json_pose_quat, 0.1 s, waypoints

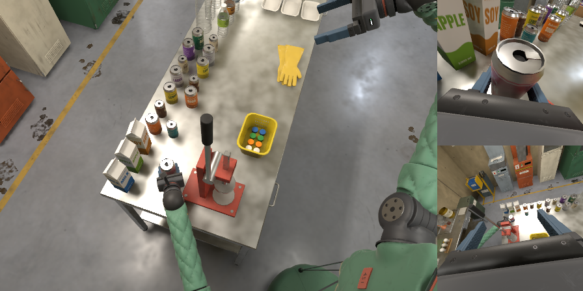R 510 -486 871, 82 15 -55, 11 -99 -10, 110. L 931 -296 80, 50 -76 -43, -84 -55 0, 64. Camera 550 170 1410, 14 -43 -89, -94 -33 2
{"right": {"position": [0.510, -0.486, 0.871], "rotation": [0.071, -0.881, -0.025, -0.467], "gripper": 0.110}, "left": {"position": [0.931, -0.296, 0.080], "rotation": [0.254, 0.743, -0.402, 0.471], "gripper": 0.064}}

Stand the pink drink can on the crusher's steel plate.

{"right": {"position": [0.510, -0.485, 0.871], "rotation": [0.071, -0.881, -0.025, -0.468]}, "left": {"rotation": [0.255, 0.743, -0.403, 0.470], "gripper": 0.062}}
